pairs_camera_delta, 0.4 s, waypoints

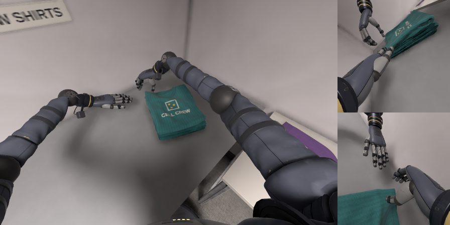R -128 -130 715, -14 62 77, -96 -28 6, 56, tips 15 12 124, 21 82 126, 4 82 125, -13 83 122, -28 85 109. L -291 -4 708, 20 52 83, -84 52 -13, 30, tips 56 -104 74, 27 -144 96, 4 -153 102, -17 -145 97, -40 -123 85. Base. Head -9 49. Camera 613, 0 -66 -75

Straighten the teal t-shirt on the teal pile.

R: position x=+18 y=-11 z=-26 rotation rx=+0.1 ry=+1.9 rz=+3.3 grip=+7 thumb thumb_x=+1 thumb_y=-3 thumb_z=+0 index index_x=+0 index_y=+3 index_z=+0 middle middle_x=+0 middle_y=+4 middle_z=+0 ring ring_x=+0 ring_y=+3 ring_z=+0 little little_x=+0 little_y=+3 little_z=+0 | L: position x=+0 y=+0 z=+0 grip=-1 thumb thumb_x=+0 thumb_y=+0 thumb_z=+0 index index_x=+0 index_y=+0 index_z=+0 middle middle_x=+0 middle_y=+0 middle_z=+0 ring ring_x=+0 ring_y=+1 ring_z=+0 little little_x=+0 little_y=+0 little_z=+0 | base forward=+0 left=+0 turn_left=+0.0
